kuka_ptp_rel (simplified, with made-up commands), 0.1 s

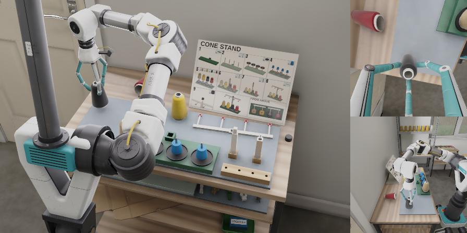R joints 123 4 -106 76 -67 82 87, 557 140 123, 1 0 -100, -94 34 -1, 43, tips 0 -29 199, 24 15 199, -23 14 199. Torso joints 196. Base. Camera -555 -523 1103, 70 22 -68, 26 -96 -4

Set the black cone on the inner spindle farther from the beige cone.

PTP_REL {A1 1.08, A2 3.09, A3 -0.06, A4 3.96, A5 0.16, A6 -0.09, A7 0.71}
GRIP(28.8)
